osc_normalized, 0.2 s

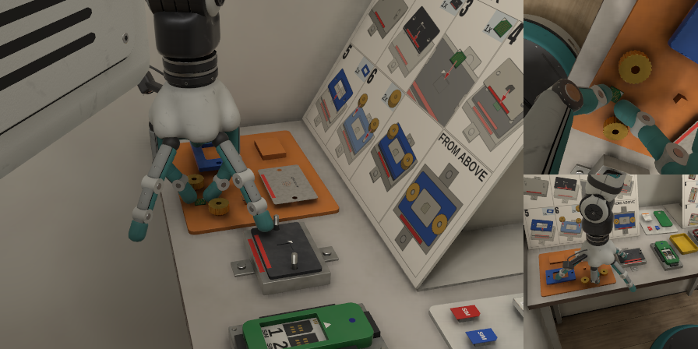R 546 77 21, 0 0 -100, 16 -99 0, 78, tips 0 -12 147, 112 -36 130, 7 10 147, -69 95 129, -111 -36 130. Camera -45 -233 427, 81 31 -50, 36 -93 -1

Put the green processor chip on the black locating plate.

[0.000, 0.000, 0.000, 0.000, 0.000, 0.000, 0.08, 0.000, 0.026, 0.004, 0.000, 0.000, 0.000, -0.011, -0.022, 0.003, 0.000, 0.000, 0.000, 0.000, 0.000, 0.000]
